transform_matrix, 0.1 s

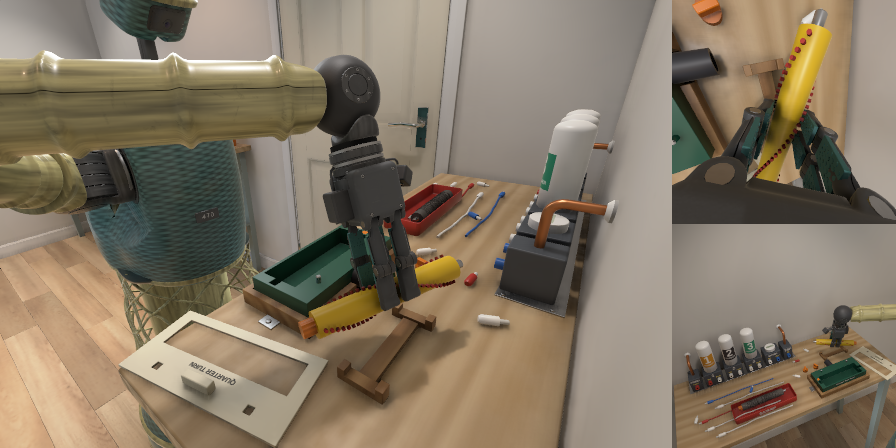R 785 -19 99, 34 -3 -94, 88 -33 33, 36. Camera 984 -297 335, -66 63 -41, 70 71 -3
matrix: 0.323 0.883 0.340 0.785 0.942 -0.333 -0.029 -0.019 0.088 0.330 -0.940 0.099; gripper: 0.036

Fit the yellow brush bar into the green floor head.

matrix: 0.462 0.837 0.292 0.779 0.881 -0.470 -0.049 -0.018 0.096 0.280 -0.955 0.112; gripper: 0.026
